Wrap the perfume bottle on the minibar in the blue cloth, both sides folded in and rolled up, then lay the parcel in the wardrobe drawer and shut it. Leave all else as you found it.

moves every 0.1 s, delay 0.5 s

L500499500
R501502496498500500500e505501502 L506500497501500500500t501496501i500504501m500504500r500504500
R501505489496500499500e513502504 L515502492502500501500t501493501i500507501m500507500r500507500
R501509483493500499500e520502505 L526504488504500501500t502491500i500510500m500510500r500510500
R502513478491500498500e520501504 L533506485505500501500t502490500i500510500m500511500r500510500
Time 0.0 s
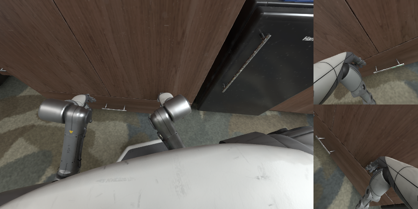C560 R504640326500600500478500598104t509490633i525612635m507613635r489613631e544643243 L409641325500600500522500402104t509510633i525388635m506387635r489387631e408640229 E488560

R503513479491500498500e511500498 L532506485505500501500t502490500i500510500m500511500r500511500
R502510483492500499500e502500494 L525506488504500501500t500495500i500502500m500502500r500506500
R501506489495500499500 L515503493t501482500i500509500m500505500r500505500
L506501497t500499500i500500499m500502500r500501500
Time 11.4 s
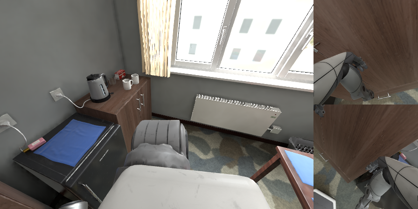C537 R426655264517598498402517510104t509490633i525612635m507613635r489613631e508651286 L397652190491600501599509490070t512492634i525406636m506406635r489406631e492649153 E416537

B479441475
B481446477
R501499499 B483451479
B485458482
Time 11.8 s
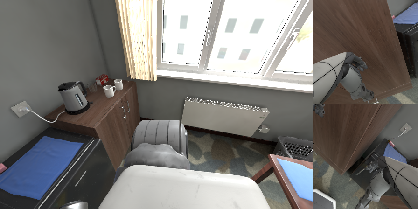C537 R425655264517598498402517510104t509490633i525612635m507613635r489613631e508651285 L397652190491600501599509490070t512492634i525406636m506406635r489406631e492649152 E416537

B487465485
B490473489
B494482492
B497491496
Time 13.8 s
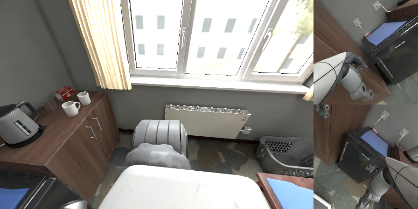C537 R420654264509600502400509501104t509490633i525612635m507613635r489613631e503651297 L396652190491600501599509490070t512492634i525406636m506406635r489406631e491649152 E416537

R490502506500484506500e476471565
R493502510500484504500e475463566
R495503515501484502500e476455565
R497503520501486500500e478449562
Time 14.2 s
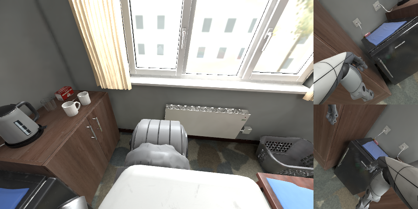C537 R413654264495600505402497481104t509490633i525612635m506613635r489613631e494647320 L397652190491600501599509490070t512492634i525406636m506406635r489406631e492649152 E416537

R499502526500488498500e481443558
R500500531500491496500e484438554
R501498536500494495500e488434548
R502495539500496494500e493432541
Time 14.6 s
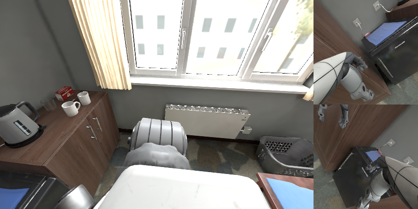C537 R408654266487599506408490461104t509490633i525612635m506613635r489613631e486637340 L397652190491600501599509490070t512492634i525406636m506406635r489406631e492649152 E416537

R503492540500498494500e497433534
R503489540500500494500e501435528
R503487540499502494500e505438522
R503485537499504495500e507442517
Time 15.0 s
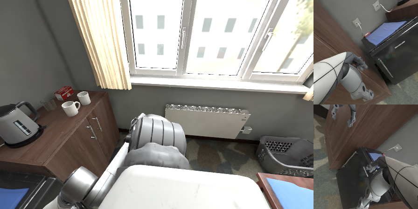C537 R407656277488599506417493445104t509490633i525612635m506613635r489613631e478613364 L397652190491600501599509490070t512492634i525406636m506406635r489406631e492649152 E416537

R503484533499505496500e509450512
R502484529499505496500e510458508
R502486524499504497500e509465505
R502488519499504498500e508472503
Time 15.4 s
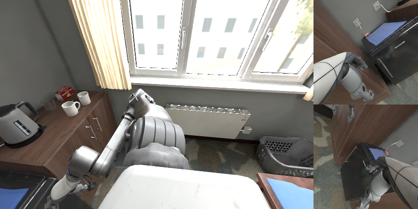C537 R409653296497600506418501443104t509490633i525612635m506613635r489613631e478579381 L397652190491600501599509490070t512492634i525406636m506406635r489406631e492649152 E416537

R502490513499504499500e508479502
R502493508
R501496503
hold
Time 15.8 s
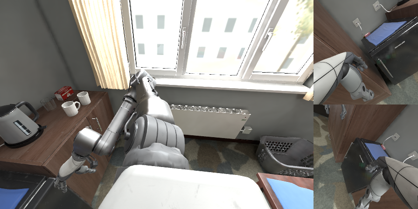C537 R410647309502600504415504448104t509490633i525612635m506613635r489613631e481564385 L397652190491600501599509490070t512492634i525406636m506406635r489406631e492649152 E416537

hold
hold
hold
hold
